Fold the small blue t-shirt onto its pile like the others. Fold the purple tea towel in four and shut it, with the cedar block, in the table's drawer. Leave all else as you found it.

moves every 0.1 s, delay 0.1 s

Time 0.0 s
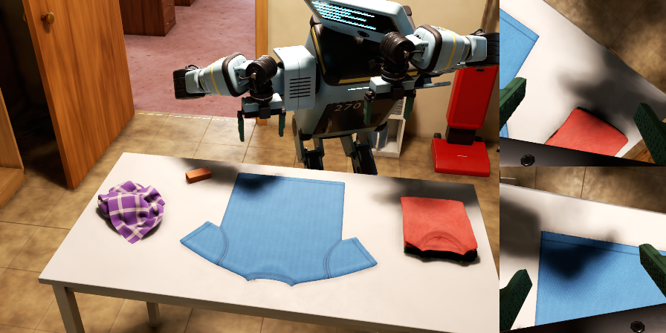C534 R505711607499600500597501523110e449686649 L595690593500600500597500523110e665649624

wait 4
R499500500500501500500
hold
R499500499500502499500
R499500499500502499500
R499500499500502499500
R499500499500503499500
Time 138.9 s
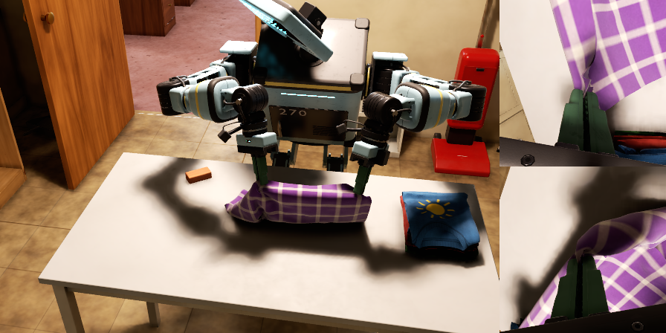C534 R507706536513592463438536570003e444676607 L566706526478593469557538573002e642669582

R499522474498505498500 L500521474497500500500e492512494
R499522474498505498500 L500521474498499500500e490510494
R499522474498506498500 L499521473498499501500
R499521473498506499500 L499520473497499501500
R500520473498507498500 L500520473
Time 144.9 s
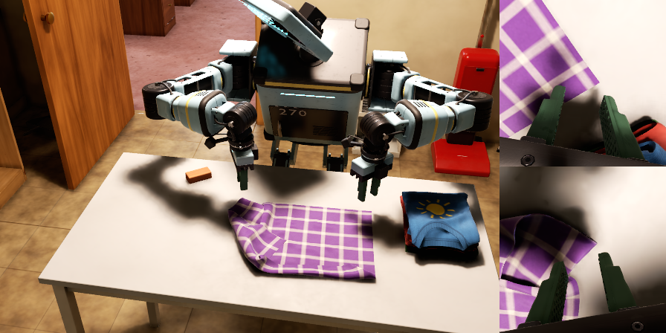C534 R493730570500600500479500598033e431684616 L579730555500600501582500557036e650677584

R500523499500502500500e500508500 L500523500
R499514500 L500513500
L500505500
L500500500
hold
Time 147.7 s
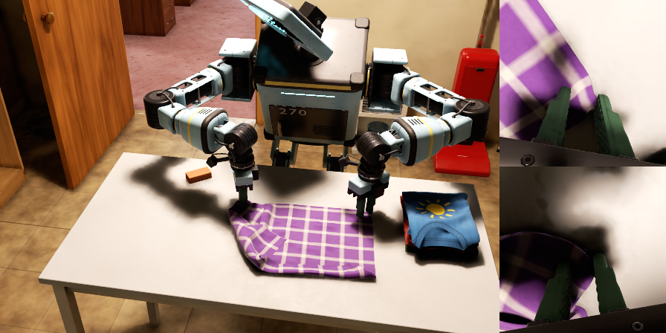C534 R493744568500600500485500599019e431690616 L578744554500600500582500558025e650683583

R500503497501500500496 L497503498500500500495
R500503497 L497502498
R500503497500500500495 L497503498500500500496
R500503497 L497503498
R500503497500500500497 L498503498500500500496
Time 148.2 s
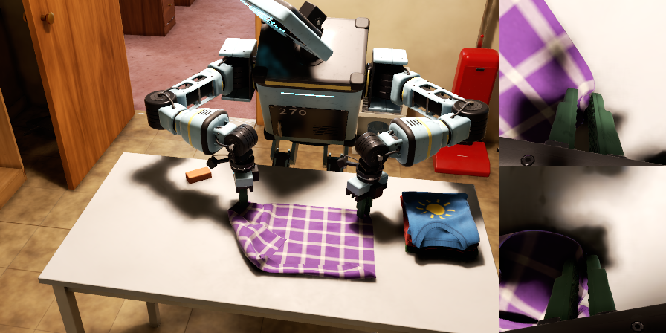C534 R493744567500600500485500599011e432690615 L577744553500600500582500558012e648683583

R500503497 L498502498
R500503497500500500497 L498503498500500500497
L497503497
R500503497
R500503497 L498502498
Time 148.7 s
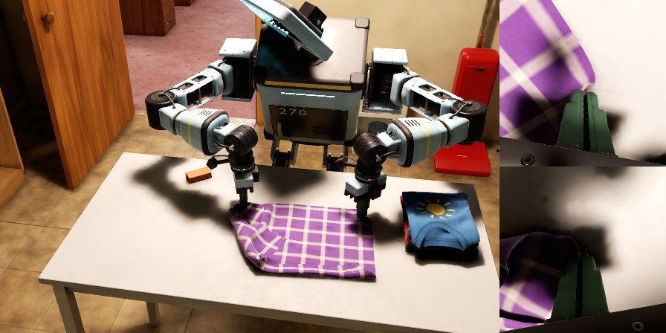C534 R493744566501600500485500599002e432690614 L576744553500600500582500558002e647683582

L498503498
R500503498
hold
L499502499
hold
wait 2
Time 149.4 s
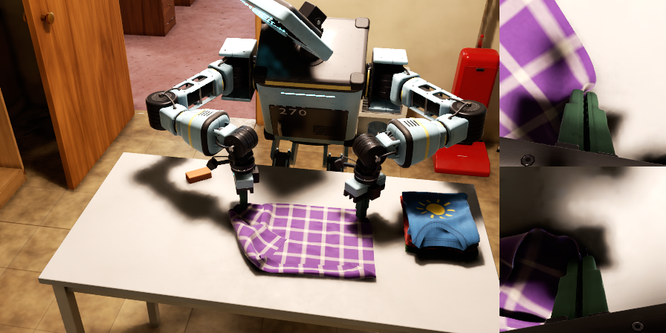C534 R493744565501600500485500599002e433690614 L575744552500600500582500558002e646683582

R499495500 L500494500
R497486500500499499500 L500485499500499501500
R495475501 L499475498500498502500
R494469501500500498500 L499470498500497502500
R493467500499500498500 L499468497500496503500
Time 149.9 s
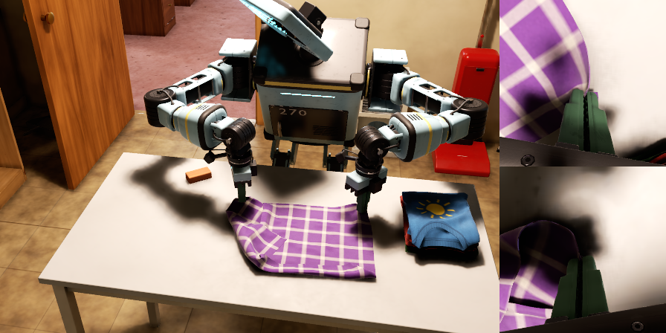C534 R492736565502600500484501599002e432688615 L575736552498600500580501559002e647681582

R491468499498500498500 L500469496500495503500
R491468499497500498500 L500468496499495503500
R491468499496500498500e494486508 L499468496498495503500e501485504
R492468499496499498500e494484508 L499468496497494504500e503484505
R492468499496499498500 L499468496497494504500
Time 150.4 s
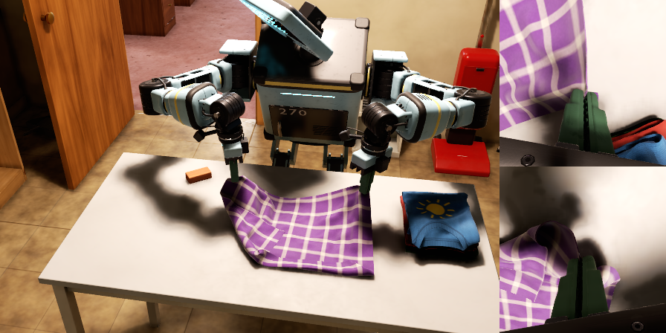C534 R487718564506600495484506599002e428681618 L575718549492600497574508567002e648674584

R492468499496500498500 L500468497498494503500
R493468500496500498500 L499468498498494503500
R494468501496500498500 L499468498498495504500
R495468502496500498500 L500468500498495504500
R496467503496500498500e498485506 L501467502497495503500e502485506
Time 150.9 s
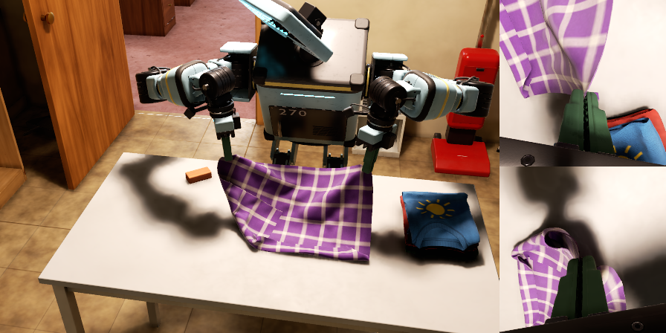C534 R483700564510599487484514598002e426674622 L575700548486599492566516574002e648668586

R497467503496500498500e499484506 L501467502497495503500e501484506
R497467504496500499500e500485505 L501468504498495503500e501486506
R499468506496501499500e501486505 L501469505498495504500e501487506
R500467507496501498500 L501467506497495504500
R500467508496501498500 L502467508497495503500
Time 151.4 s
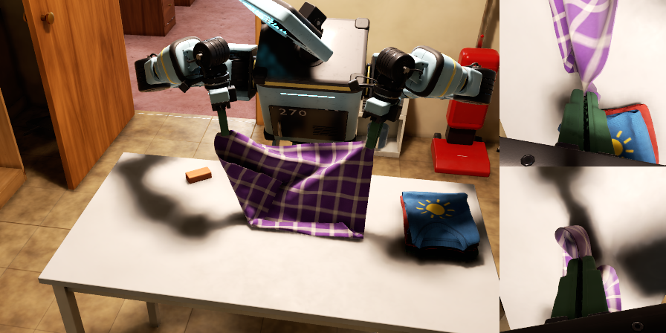C534 R482682566513597480486522596002e426666625 L575682550480597485557523579002e649660589

R501468509496500499500 L501468510498495503500
R502469510496500499500 L501469510498496503500
R502469511496501499500 L502469511498496502500
R502469512497501500500e503483507 L502469513498496502500
R503470514497500500500 L503470514498496502500
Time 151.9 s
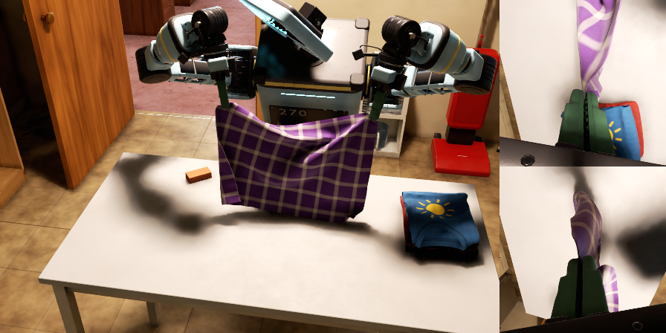C534 R483665572515595473487529595002e427659627 L576665555477595479549530582002e649653593

R503472514497500500500 L503472514497497502500
R502478512497501500500 L502478512498497502500e501487509
R502484509 L501484509
R501492505499500500500 L501492504
hold
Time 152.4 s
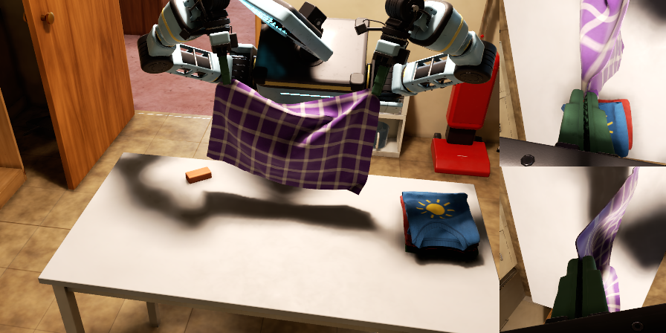C534 R484653578514594468488533593002e429652630 L577652562475594475544534583002e649646597

L500500499500500500500
hold
hold
hold
hold
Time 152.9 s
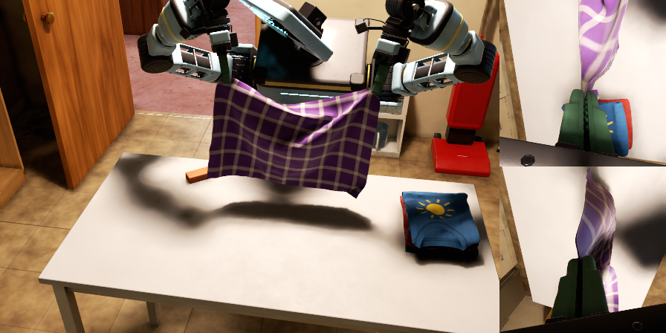C534 R484652578514594468488534593002e429651630 L577652561475594475543534583002e649646597

hold
hold
hold
hold
hold
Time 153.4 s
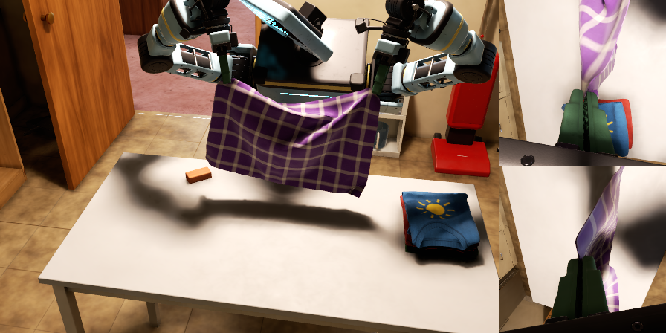C534 R484653578514594468488534593002e429652630 L577652561475594475544534583002e649646597

hold
hold
hold
hold
hold
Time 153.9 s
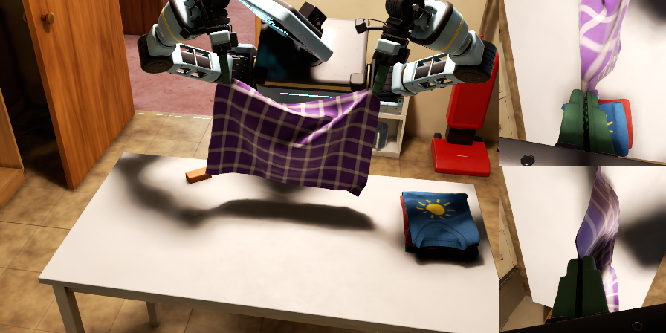C534 R484653578514594468488534593002e429652630 L577652561475594475544534583002e649646597

hold
hold
hold
hold
hold
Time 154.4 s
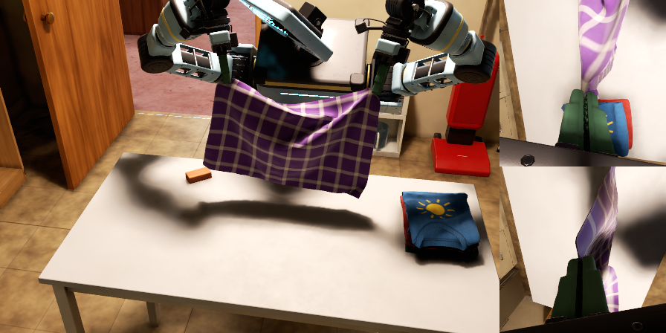C534 R484653578514594468488534593002e429652630 L577652561475594475544534583002e649646597

hold
hold
hold
hold
hold
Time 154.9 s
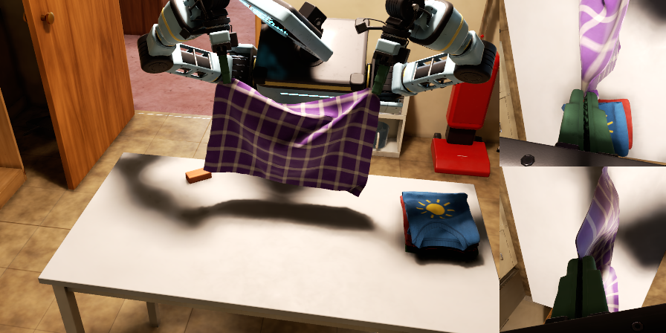C534 R484653578514594468488534593002e429652630 L577652561475594475544534583002e649646597

hold
hold
hold
hold
hold
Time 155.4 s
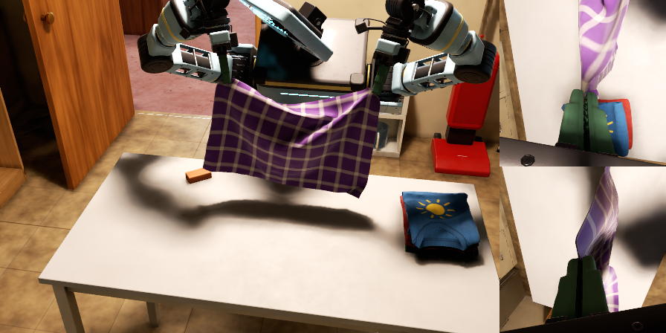C534 R484653578514594468488534593002e429652630 L577652561475594475544534583002e649646597

hold
hold
hold
hold
hold
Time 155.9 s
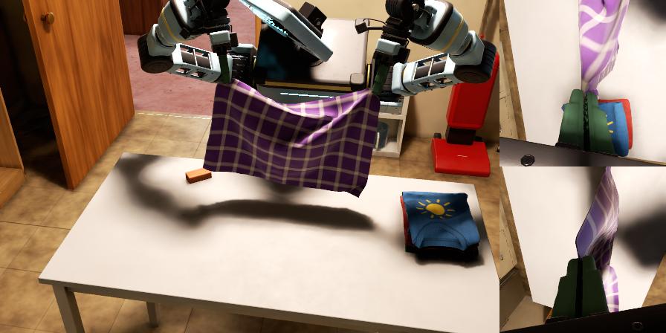C534 R484653578514594468488534593002e429652630 L577652561475594475544534583002e649646597

hold
hold
hold
R499502501 L501501501
R498504503500500499500 L502502502500499501500
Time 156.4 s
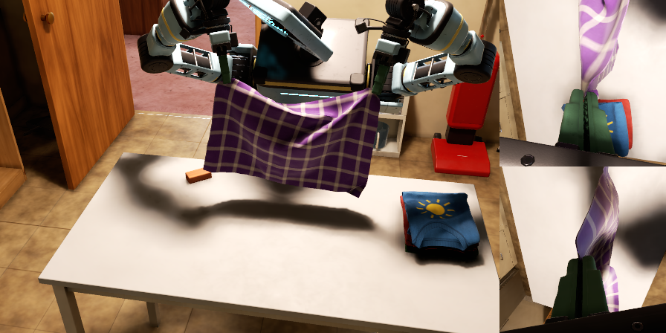C534 R484653578514594468488534593002e429652630 L577652561475594475544534583002e649646597

R497506504 L503502503
R496507505499500499500 L503503504500500501500
R495508505499500499500 L504503504
R495509505500500498500 L504503503500500501500
R496508505 L504503503500500502500
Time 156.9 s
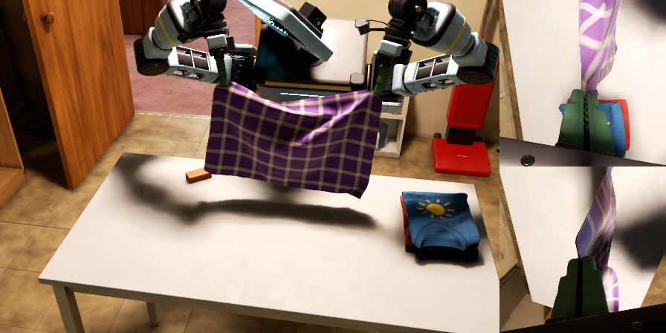C534 R482656580516593467489535593002e425655633 L579654563474593475543534584002e652647598

R496508505500500499500 L504503503
R497506504 L503502503
R497504503 L501501503
R498502501
L501500500
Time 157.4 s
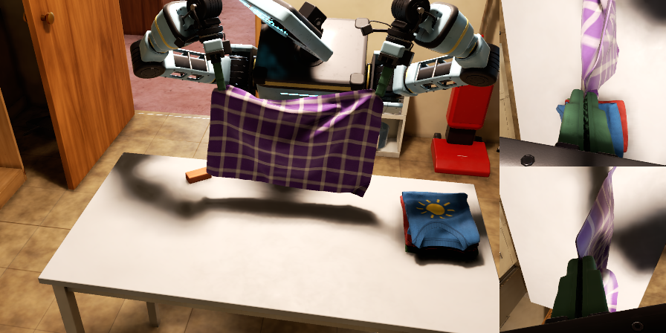C534 R480660582517593468489535593002e422658635 L580655565473593475542535584002e654649599

hold
hold
hold
hold
hold
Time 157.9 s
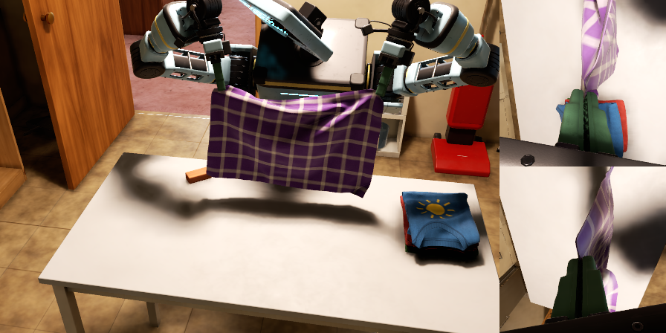C534 R480660582517593468489534593002e421658635 L580655565473593475542535584002e655649599

hold
hold
hold
hold
R504499512 L508500510500500501500
R507499522500500499500 L515500520
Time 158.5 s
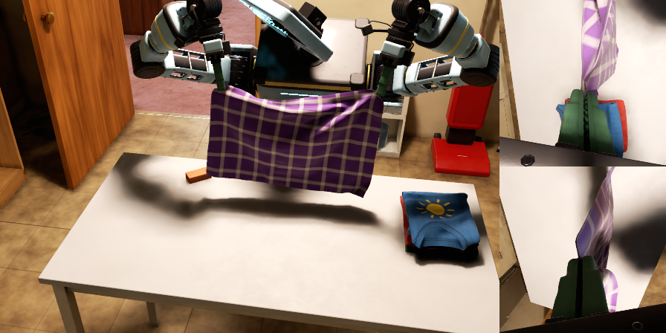C534 R480660582517593468489535593002e421658635 L580655565473593475542535584002e655649599

R508501524e494498511 L517503522501500500500
R507507519 L514509517
R503513508501500500500 L509515507502500500500
R501517498502500500500 L504518497
R498519489 L500519489502500500500
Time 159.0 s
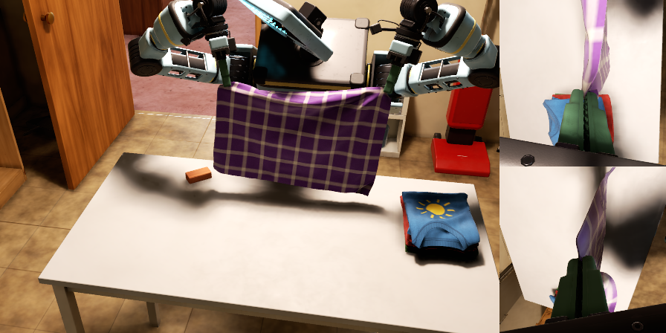C534 R483662592518593468489535593002e419658639 L588659573472593476542534584002e663653603

R496520483501500499500 L497519484
R496518479 L495518480501501500500
R496515477 L495515477e496504494
R496512477 L496512476
R495510476500500500500 L496509477
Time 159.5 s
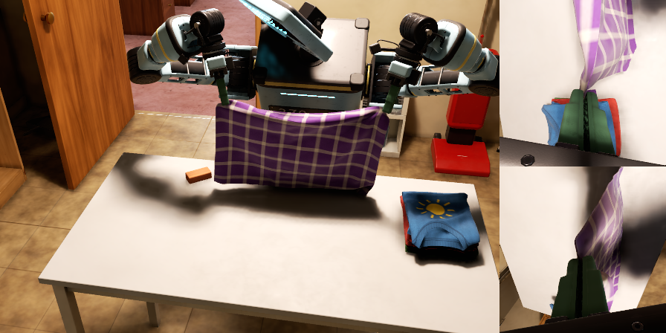C534 R482672583519593470490533594002e418664636 L586668564472594479542532585002e662658600

R495508476e505501492 L496508476
R496508476 L496508476
R496509477 L496509477
R496511478 L496511478
R496512478 L496513478
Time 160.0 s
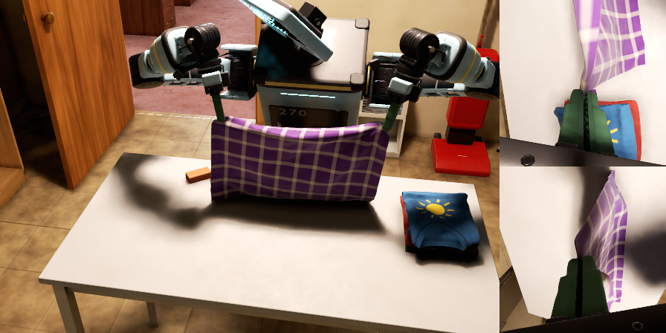C534 R479677570519594470489532594002e420667632 L584673551472594479543532585002e658660596

R496514479 L496514478
R496515479 L496515479
R496516479 L496516480
R496516480 L496516480
R496516480e504504494 L496516480e493503494
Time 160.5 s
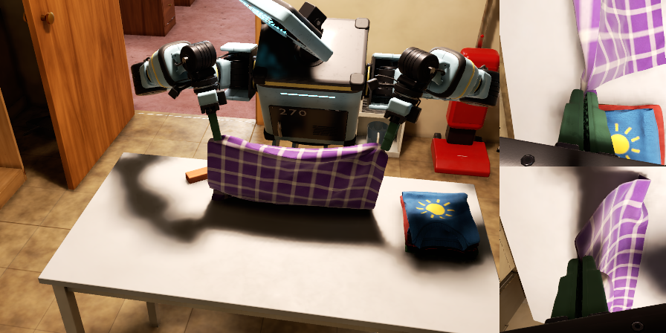C534 R477685558519594470489532594002e422671627 L582681540472594479543532585002e655663591

R496517480 L496516480
R497516480 L496516480499499500500
R497517480499500501500 L496517480
R496517480 L496517480499500501500
R496518481499501500500 L497517481
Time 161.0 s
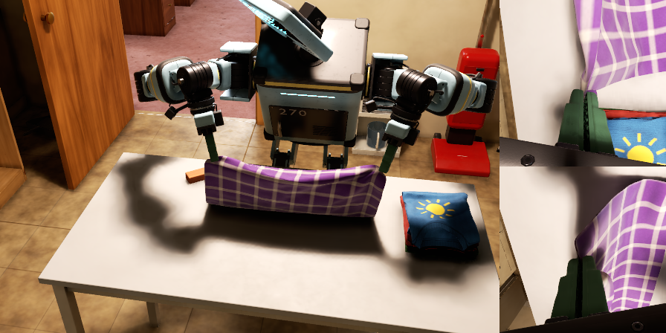C534 R475695548519594470489532594002e425674623 L580691529472594478542532585002e650666587

R497517482 L497518482
R497519483499500500500 L497519483499499500500
R497519484498500500500 L497519484498499500500
R497521485 L497520485
R497520486 L497521487e495506496
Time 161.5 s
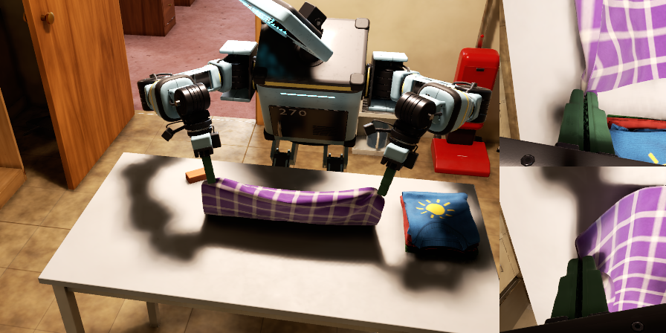C534 R474705538519593469489534594002e428679619 L578701519472593476541534584002e647671584

R498518489499501501500 L498518489499500500500
R499513493 L499512493
R500507497499500500500 L500506497
hold
L500500500
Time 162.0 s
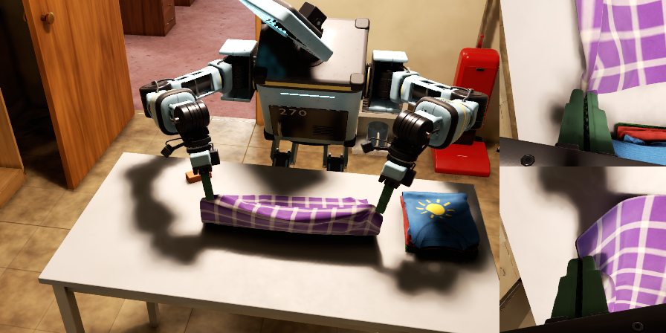C534 R473713533518593467490535593002e429683618 L577709514472593476542535584002e645674582

hold
hold
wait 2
R499501502500499501500 L500500506
R498503505500498502500 L500500513500501499500
R498504508501497502500e495498505 L500500519500502497500
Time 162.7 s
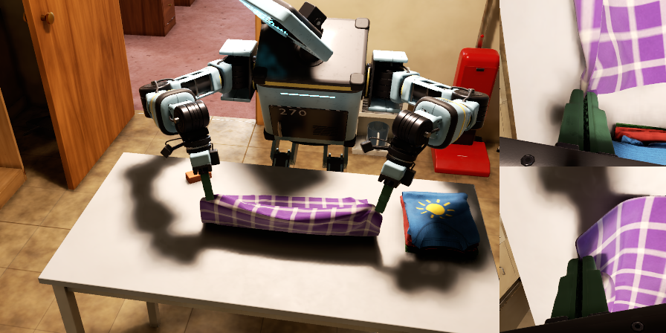C534 R473713533517593467488535593002e429683618 L577709516472593475542535584002e646674583

R497506510501497503500 L499501523500503497500
R497506511501497503500 L499503524500503497500e510497506
R498506512502496503500 L499504524500503497500
R498507513502496503500 L499505524501503497500
R498508514501496503500 L500506523501503497500
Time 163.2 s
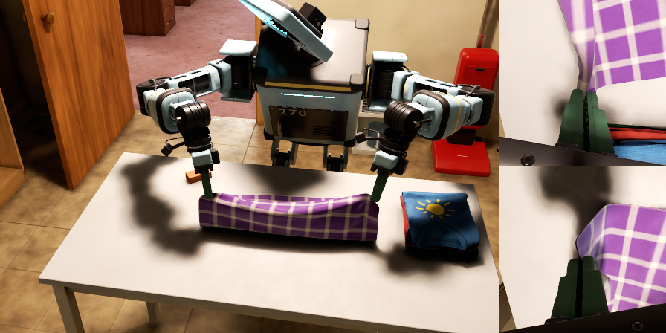C534 R471716539515594471481532593002e426683621 L577710529476594476548533581002e651673586

R499508514501496503500 L499507523501504497500
R499508515502496503500 L500508524501504497500
R499507515502496502500 L500509523501504497500
R500508515502495502500 L499510522501504497500
R500509515502495503500 L499511522501503497500e506499504
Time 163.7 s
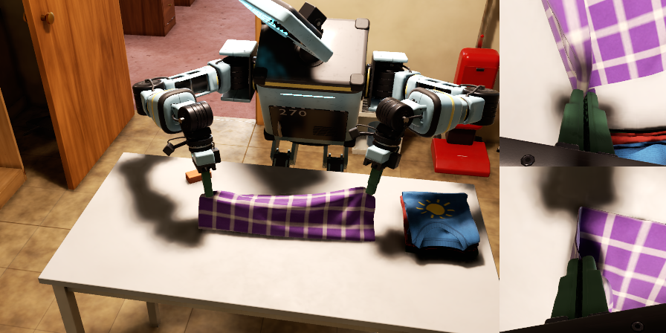C534 R471721548512596474472528592002e422684625 L576714541480596479556529578002e655674588

R500509514502496503500 L500512521501503497500
R500509514502496502500 L500512521501504497500
R500510514502496502500 L500514520502504497500
R500511514503495503500 L500515519502504497500
R500511513503495503500 L500516519502504497500
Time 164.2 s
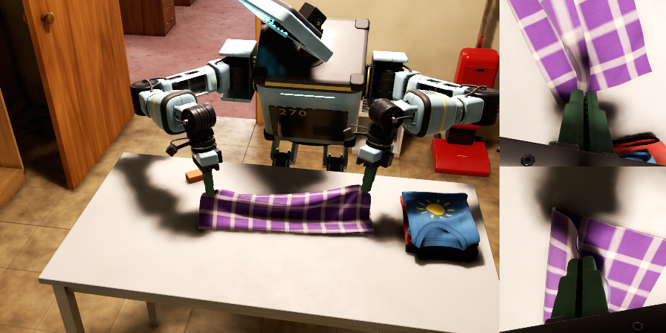C534 R471726555509597478463524590002e419686628 L576721553484597482562524575002e657675589

R500512512503496502500 L500517518502504497500
R500513511503495502500 L500518516503504497500
R501514510503495502500 L500519515503504497500
R501514509503495502500e500501500 L501520514502504497500
R501516508503495502500 L501521512503504497500e498503498
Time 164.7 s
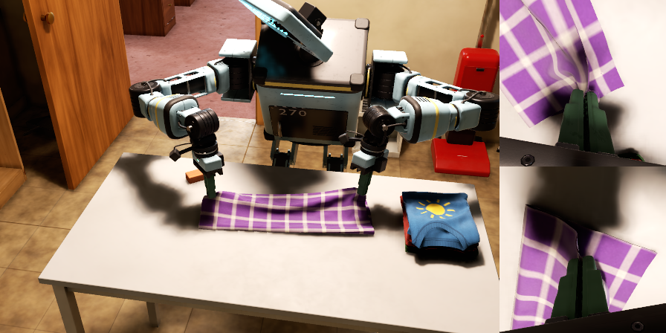C534 R471733562507599485454517587002e418689629 L576731562488599487569517570002e657679589

R500516506503495502500 L500521510503504498500
R500515504503496501500 L499518507502503498500
R500511502503497500500 L500514504502502498500
R500506501
L501502500
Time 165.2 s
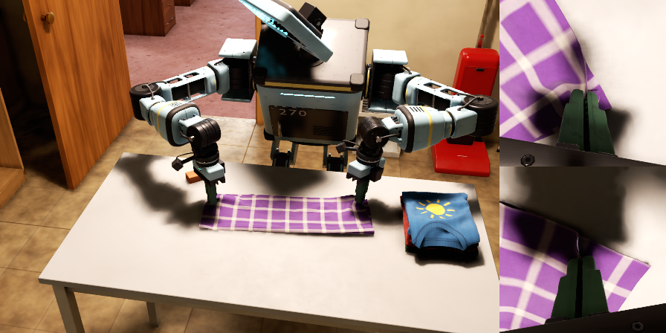C534 R471740564506599490448511585002e418691629 L576741566492599492573511567002e656682587

hold
L500500500
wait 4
L499500500
hold
hold
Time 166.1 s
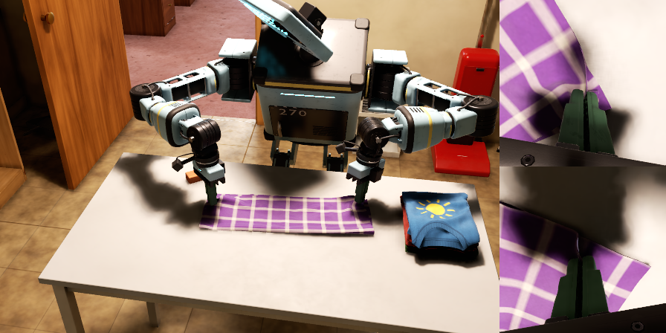C534 R471740564506599490448511585002e418691629 L576741566492599492573511567002e656682587

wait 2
R499500503500500501510 L502500502500500500511
R497501505500500501523 L505500504500500500523
R496501506 L506501505
R496501506500500500512 L505501505500500500514
R496501506 L505501504
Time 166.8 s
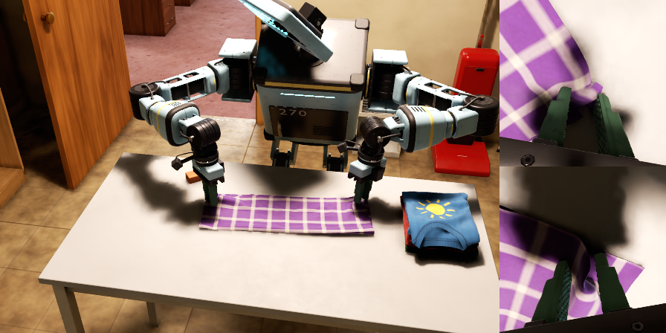C534 R470741566505599490448511585025e417691631 L578741567491599492573512567025e658682589

R497501506500500500513 L505501504500500500513
R497501506 L505501505
R496499506 L505499505
R496493506 L505493505
R497485506 L506485505
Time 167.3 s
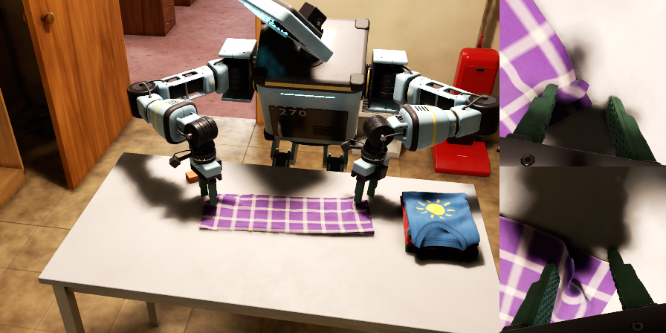C534 R468741569505599490448511585050e415691634 L580741570491599492573512567050e660683591

R497473507 L507473505
R496464508 L506464505
R497463507e498483504 L505464505e504483506
R498469504500499499500 L503469504e503484505
R499482502 L502482502
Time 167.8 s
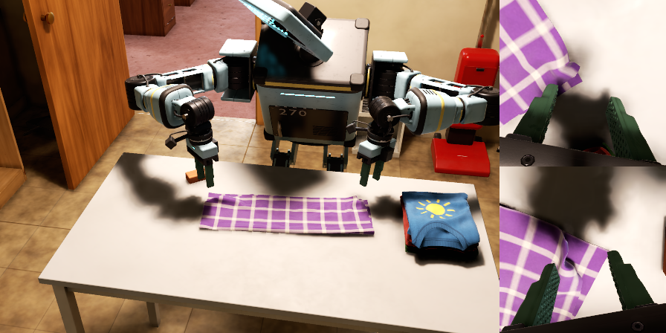C534 R466726573505599490448511585050e413685637 L584726573491599492573512567050e663677594

L500495500
hold
hold
B500500499
B495498493
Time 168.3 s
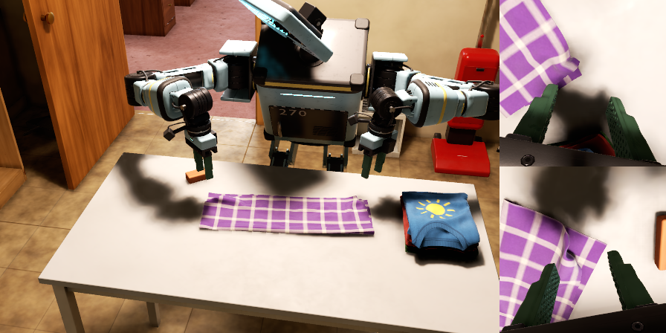C534 R466721573506599490447511584050e413683637 L584722573491599492573512567050e663674594

B487496482
B476495468
B467494455
B459492445
B454491438
